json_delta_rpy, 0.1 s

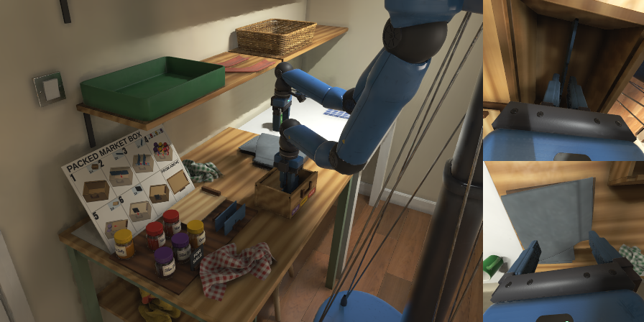R 552 -347 177, 0 0 -100, 0 100 0, 94. L 417 -83 61, 0 0 -100, -99 14 0, 19. Base. Camera 33 1052 815, 39 -78 -48, -89 -45 0

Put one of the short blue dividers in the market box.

{"left": {"position": {"x": -0.4, "y": -0.2, "z": 10.4}, "grip": 0.18}}
